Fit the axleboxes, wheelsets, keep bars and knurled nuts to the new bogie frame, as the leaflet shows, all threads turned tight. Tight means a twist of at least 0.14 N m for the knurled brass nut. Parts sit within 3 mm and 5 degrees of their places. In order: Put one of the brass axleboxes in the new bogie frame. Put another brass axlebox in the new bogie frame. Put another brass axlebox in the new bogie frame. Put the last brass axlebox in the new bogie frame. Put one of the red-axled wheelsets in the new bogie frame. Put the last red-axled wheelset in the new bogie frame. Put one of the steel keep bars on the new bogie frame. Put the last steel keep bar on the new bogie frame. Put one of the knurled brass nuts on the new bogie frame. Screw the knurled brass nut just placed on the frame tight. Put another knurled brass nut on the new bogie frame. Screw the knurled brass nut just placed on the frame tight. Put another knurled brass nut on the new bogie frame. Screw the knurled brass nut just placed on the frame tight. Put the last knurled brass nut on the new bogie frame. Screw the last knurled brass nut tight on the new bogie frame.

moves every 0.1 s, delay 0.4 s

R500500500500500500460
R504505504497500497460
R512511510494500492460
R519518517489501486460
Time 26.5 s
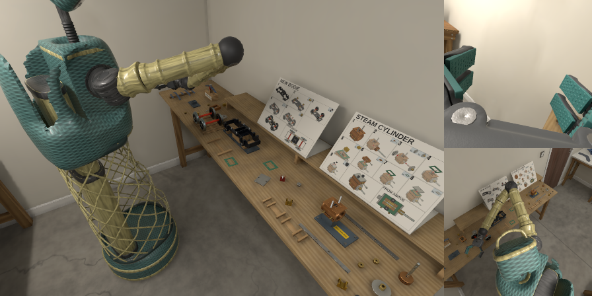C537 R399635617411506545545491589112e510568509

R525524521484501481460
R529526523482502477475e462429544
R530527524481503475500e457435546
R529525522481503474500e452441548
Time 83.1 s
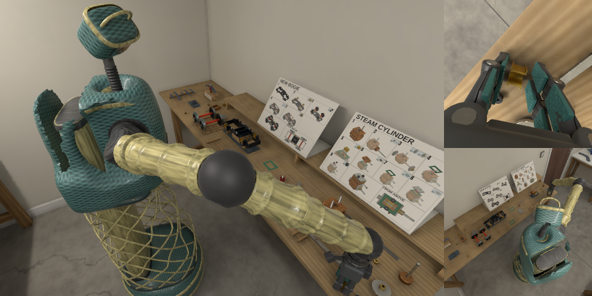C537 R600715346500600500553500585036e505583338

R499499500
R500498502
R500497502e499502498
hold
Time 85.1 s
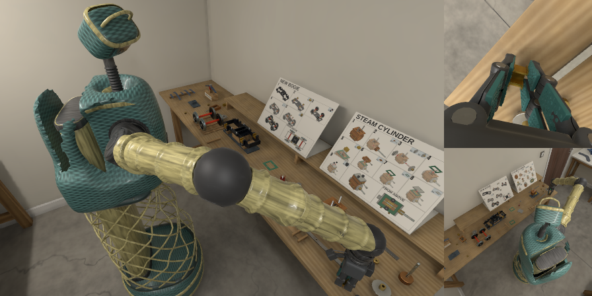C537 R600705346502600499552499586020e500578336

R492469528493491487500
R490473536494490489500
R488478544495488493500e491466524
R486485548496487497500e495476520
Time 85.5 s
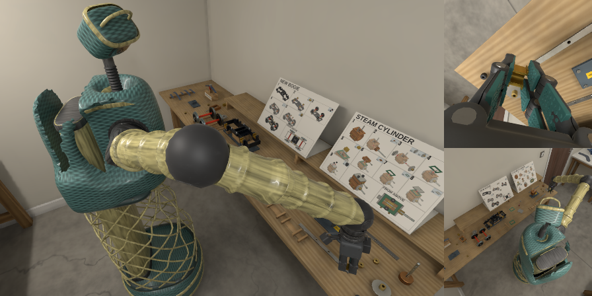C537 R599687353521597492539499592021e490562337

R486491549498487500500e499484516
R486495550499487502500e502488515
R486498552499487502500e505490516
R486499554498486502500e507491518
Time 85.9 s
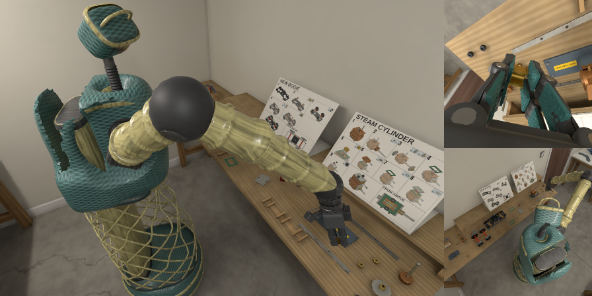C537 R593678371535593490522503597020e486546348

R485499554498485501500e508492519
R485500552498485501500e507493519
R485500551499485501500e508494519
R485500552499485501500e509494520
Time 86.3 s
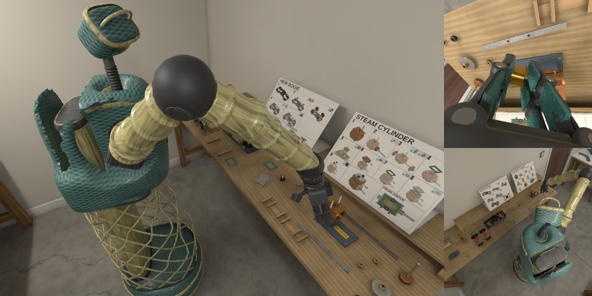C537 R586677394534594494502506600020e488541356

R485500552498485501500e510495521
R485500552498485501500e510496522
R485499552498484501500e510496522
R485499551498484501500e510497523
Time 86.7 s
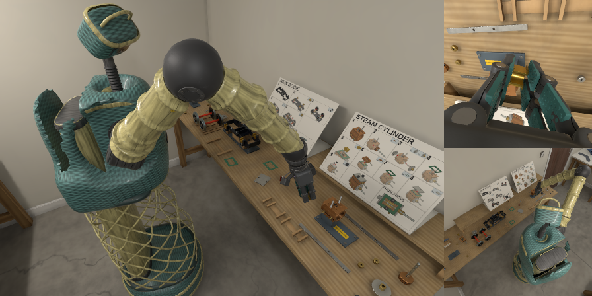C537 R579677417534594499479509597020e491537366

R486500551499484500500e510497524
R485500552499484500500e510498525
R485500552498484500500e511499526
R485500551498484500500e511500526
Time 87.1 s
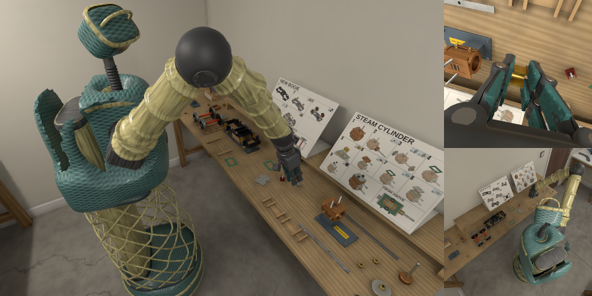C537 R572676439533594503456513589020e496535378

R485500551499484500500e510500527
R485499551499484500500e509500527
R485499552499484499500e510502528
R485500552499484499500e510503529
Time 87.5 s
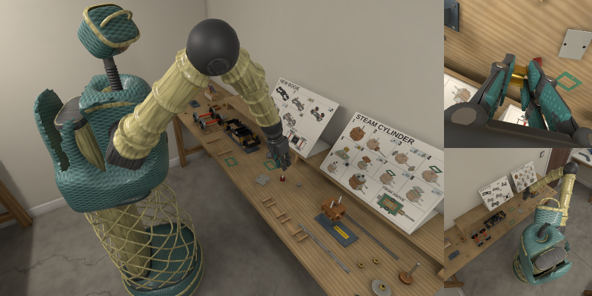C537 R565677462532594508436515575020e500534391

R485500552499484499500e510504529
R485500551499485499500e510505529
R486499551499485499500e509505530
R485499552499484499500e508506530
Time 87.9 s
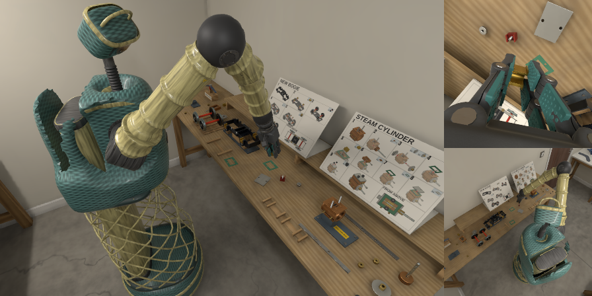C537 R558677485531594513420518557020e504534404

R485499552499484499500e508507530
R485500551499485498500e508508531
R485500551499485498500e507509531
R485500552499485498500e507510531
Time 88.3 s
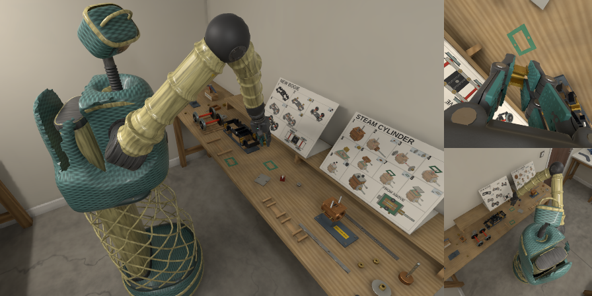C537 R551677508528594518409521536020e508536418

R485500552499486498500e507511531
R485499551499486498500e505511531
R485499551500486498500e505512531
R485500551500486498500e505513532
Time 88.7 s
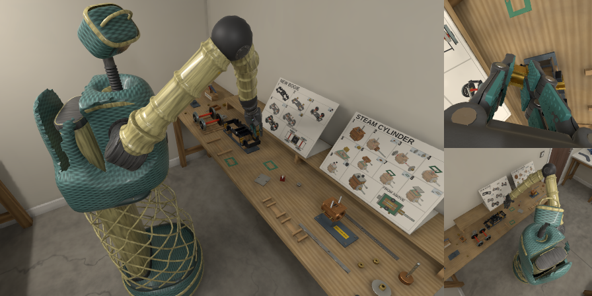C537 R544677530526594522404524513020e511540432

R485500551499487498500e504515532
R485500551497487500500e507521531
R485500550495488502500e510526531
R486501546492489505500e513532531
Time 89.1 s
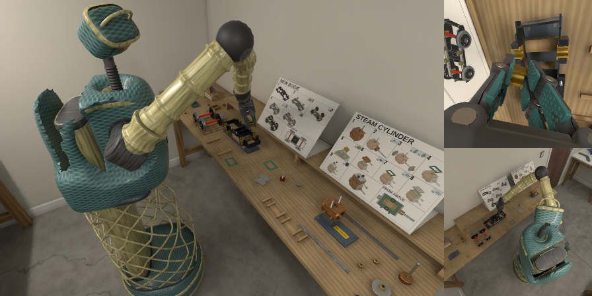C537 R537676553524594526404527492020e513545447

R487502542489490508500e512536534
R488504539488491509500e508537538
R488508537488491508500e503537542
R488519532489491507500e500539542
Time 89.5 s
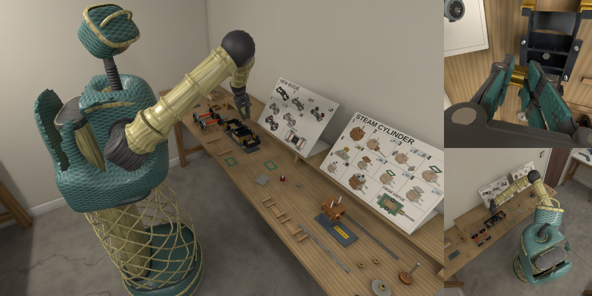C537 R530677575516596521406522472020e517557461

R490528525492492505500e499537537
R495529514496495502500e500527523
R499523504499498500500e501515510
R499512499e502507503
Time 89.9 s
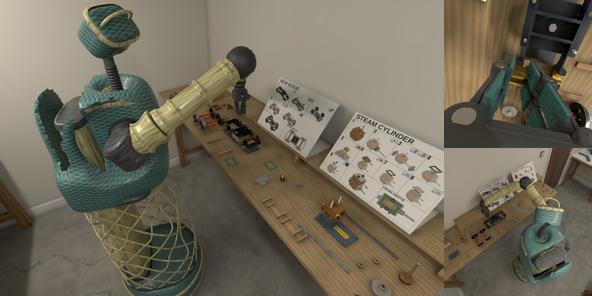C537 R525681591502600504410503457020e519574479

R499503499e501502500
hold
hold
hold
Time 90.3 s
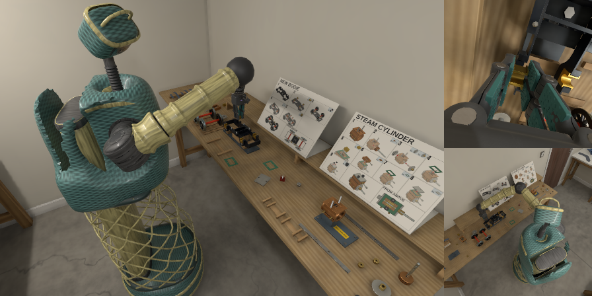C537 R523691594500600500412500452020e520582486

hold
R501500498
R501501498
R501500498
hold
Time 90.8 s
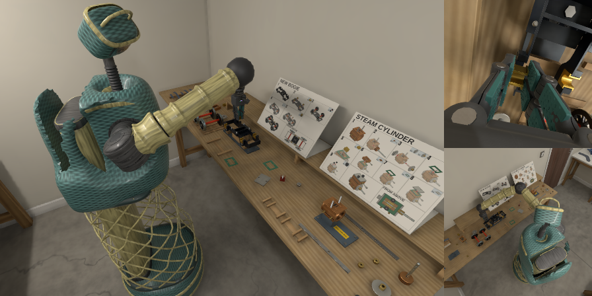C537 R523691594500600500412500452020e520582486

hold
hold
R499501500
R498502499
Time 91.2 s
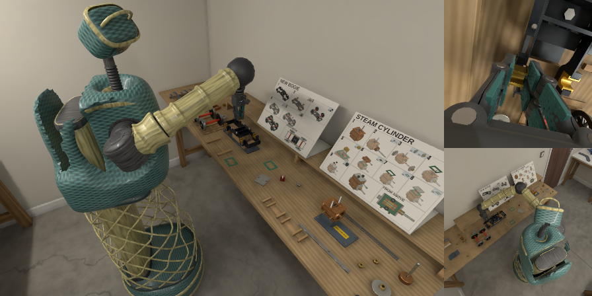C537 R524691594500600500412500452020e520582485

R498503499500499500500
R499503500
R500504500
R500505500
R500506500
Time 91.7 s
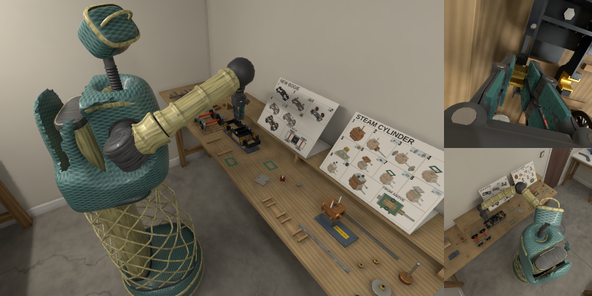C537 R523692593500600500412500452020e520582485

R500508500
R500510500
R500509499
R500507499
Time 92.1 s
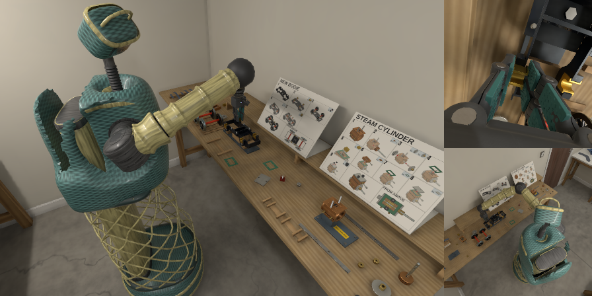C537 R523694594500600500413500452020e520583486

R500505499
R500503499
hold
hold
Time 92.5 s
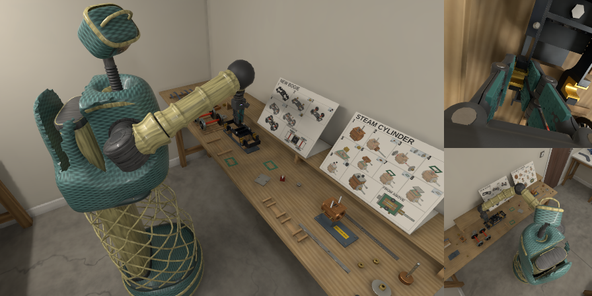C537 R523698594500600500413500452020e520585487

hold
R500500499500500500515
hold
hold
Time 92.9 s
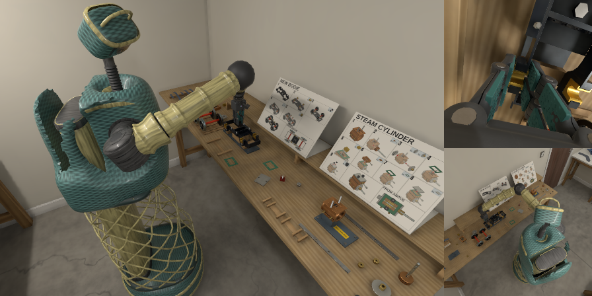C537 R523699594500600500413500452020e520586487

R499500501
hold
hold
hold
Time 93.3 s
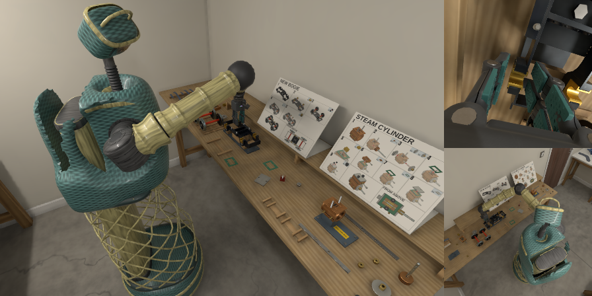C537 R523699593500600501412500452036e520586487

R500491500
R500481500e499491496
R500474500e499488494
R500469500500500499500e498485492
R501463500504500497500
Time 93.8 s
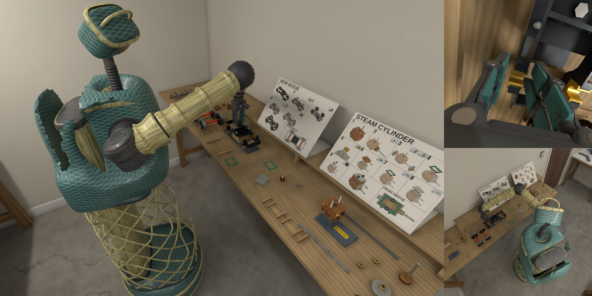C537 R523699593500600500413500452036e520585487

R500460500508500495500
R500460500510500494500
R500464501509500494500e494471481
R500470501507500495500e495478484
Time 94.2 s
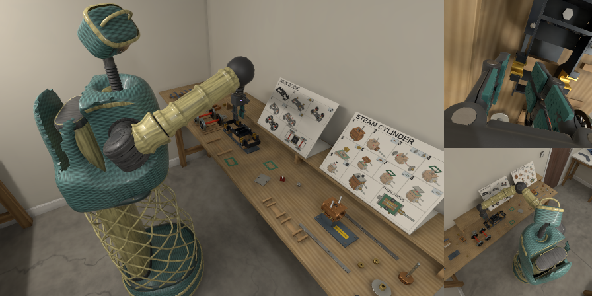C537 R523687594501600502413502452036e519577482

R501476501506500497500
R501486500
R500495499501500499500
hold
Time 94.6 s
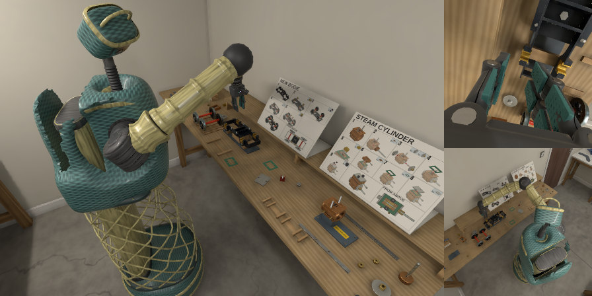C537 R523670594510598515413516453036e516564474

hold
hold
hold
R500500500
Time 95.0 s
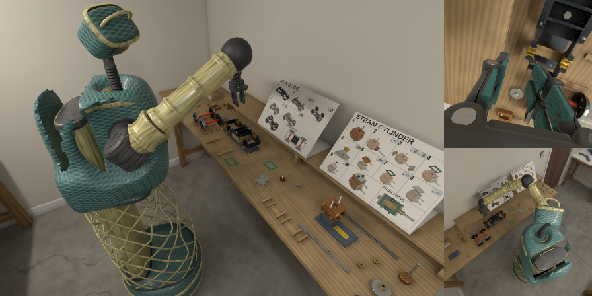C537 R523665594513597520414521454036e515561472

R499500502
hold
hold
hold
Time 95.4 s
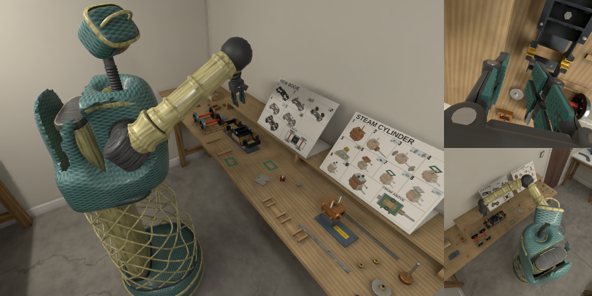C537 R523665594513597520414521454036e515561472

R501500499 B500500502
B500500511
B500500527
R498500502 B500500544
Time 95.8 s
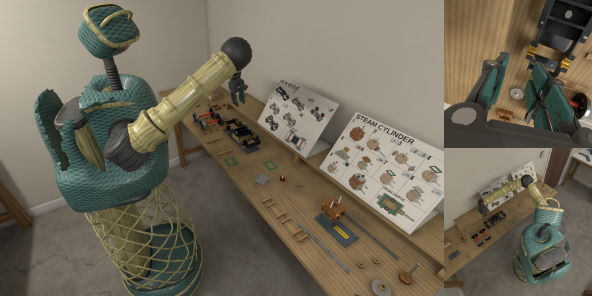C537 R523665594513597519414520454036e515561473

B500500555
B500500557
R499500500500500500500 B500500553
B500500542
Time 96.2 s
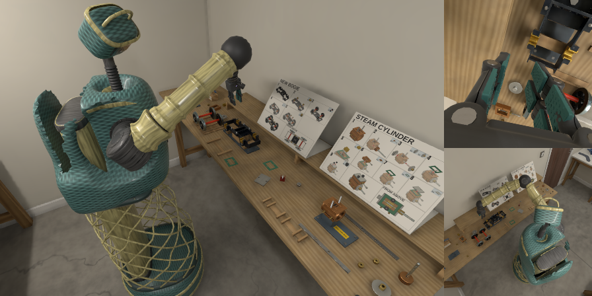C537 R513665604511597521418520447036e515561483

R501500499 B500500526
hold
R502499498
hold
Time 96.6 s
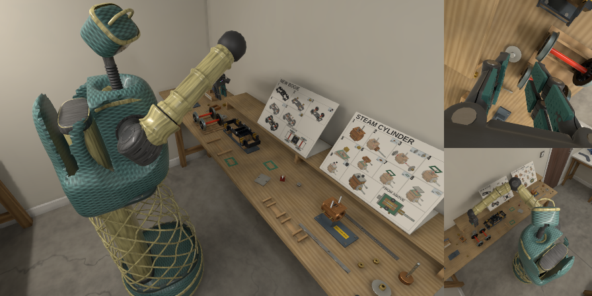C537 R490665623508597522427520435036e511561503

hold
hold
R492506501499492496500
R484512502497482493500
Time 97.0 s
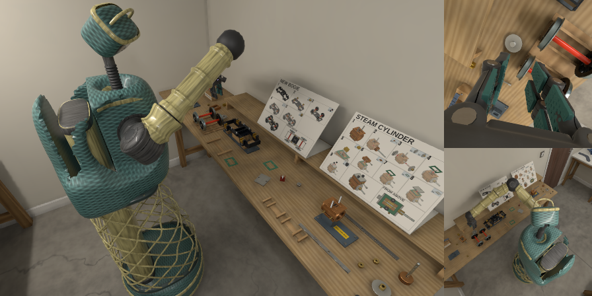C537 R489665624507597522428520433036e511561505

R479515503496477491500
R479516503496475490500e489505516
R480515502495473489500e490507516
R481514502494473489500e488506516
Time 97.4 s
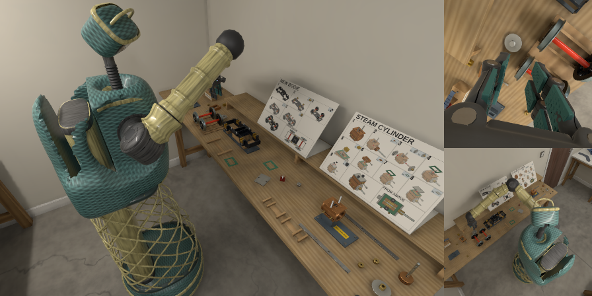C537 R485667625509597521439523424036e509561508

R481514502494474490500e487505516
R481514503493474490500e487505516
R480514503492473490500e485506517
R480515503492474490500e484506517
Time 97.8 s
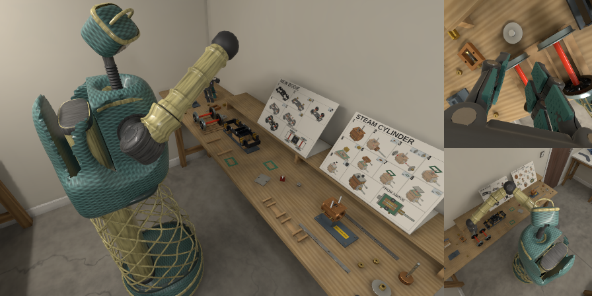C537 R477674626517597520478523405036e504564515

R481517502492474490500e487510517
R483520502492475491500e499523515
R489522501494482493500e505527512
R496520501496490496500e506523508
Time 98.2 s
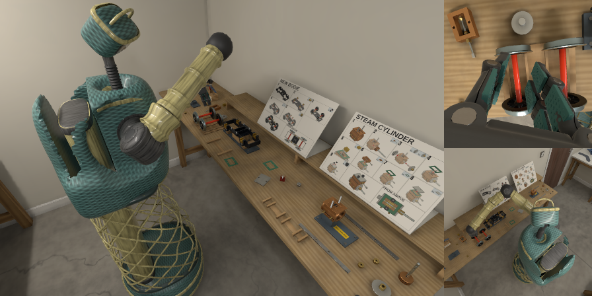C537 R468681627525595517521512403036e497567522

R498512500e505514504
R499504499500499500500
hold
hold
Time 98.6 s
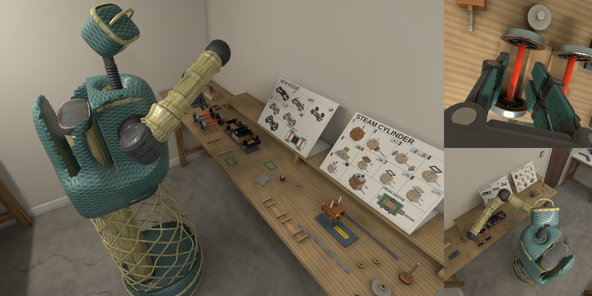C537 R463690628530594516548500412036e498577528

R500508500
R501516499e507517503
R501521498e514528502
R502523498e510524503
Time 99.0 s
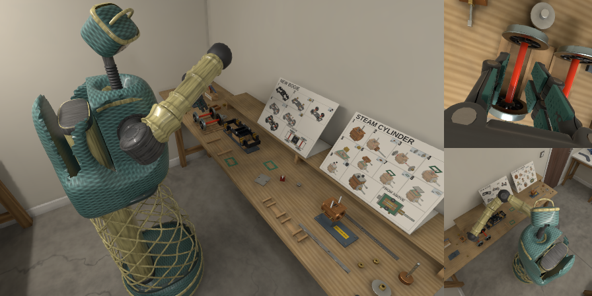C537 R463691627530594517549500413036e499578528

R501522499e504517504
R499518499e506520503
R498514500e509522501
R501511500e508518500
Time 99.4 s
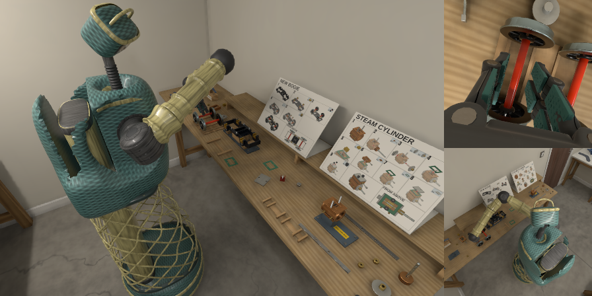C537 R464700627530594516549500413036e502587529

R501506499e504510500
Re501503500
R499499500
hold
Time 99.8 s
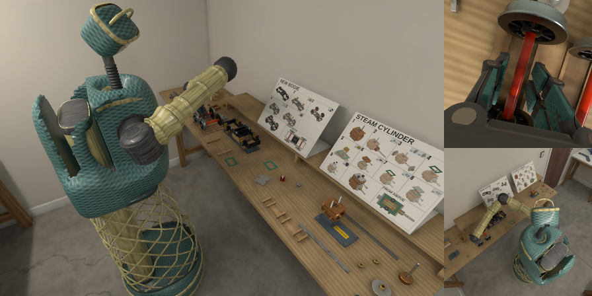C537 R464706627530594517549500413036e505595530

R501500500500500500464
hold
hold
hold
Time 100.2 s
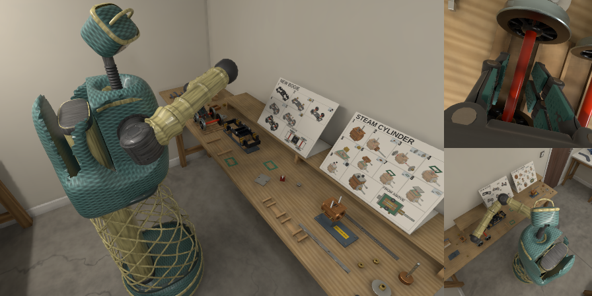C537 R463707627530594517549500413036e506596530

hold
R499500500
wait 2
R499488500
R499476500e501487495
R500461500e502480491
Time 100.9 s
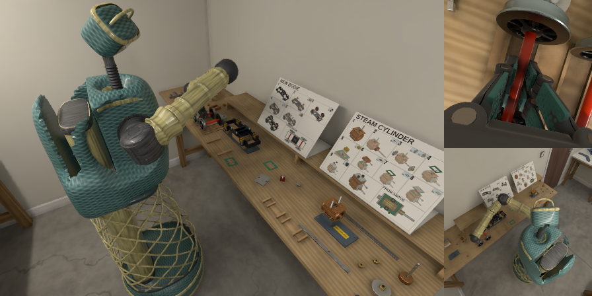C537 R464707627530594516548500413013e506596530

R500450499e502475489
R504446496e504472485
R510448492e507470480
R520455484500500499500e514473473
R528462477e520477468
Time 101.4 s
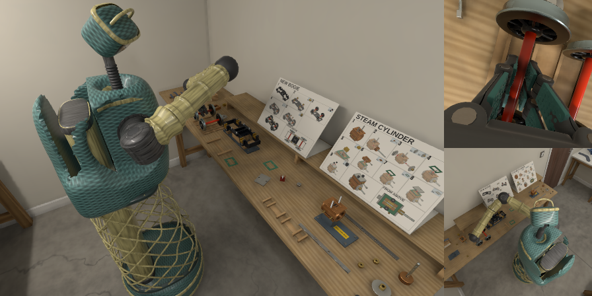C537 R463695627530594517549500413013e507588526

R535472471e524482463
R539481468e525486461
R541489467e526490460
R542494466500500499500e525493460
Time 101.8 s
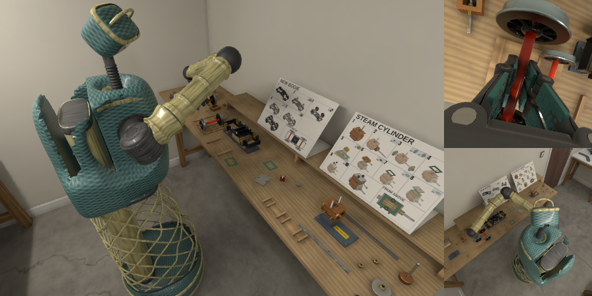C537 R470675622530594517549500413013e513577515

R541497466e524495460
R541498465e522497460
R540503466e521500461
R537511469500501499500e519505466
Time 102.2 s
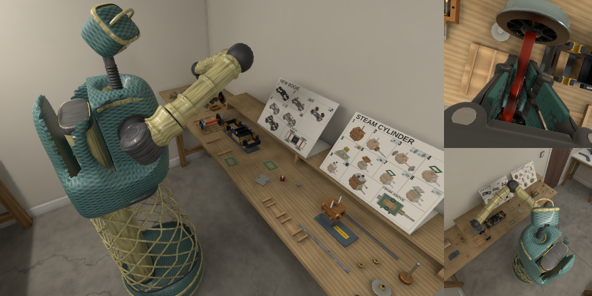C537 R487669608531594517549500413013e525573497

R528522477
R518530484
R508528493e507515499
R502521498
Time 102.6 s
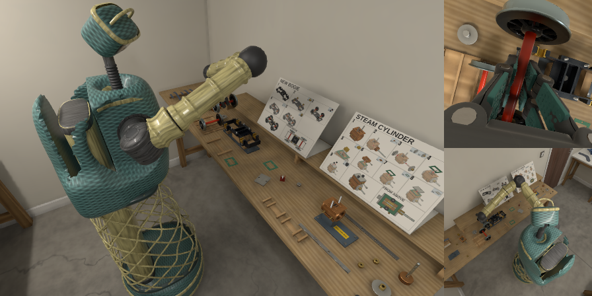C537 R506671593531593518549500413013e535573480

R499510499
R498501499
hold
hold
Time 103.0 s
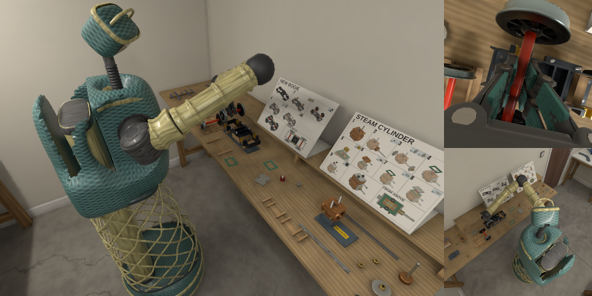C537 R513684588532593517548500413013e538580479

R498502500
R498507499
R499510499
R499511500e503510502
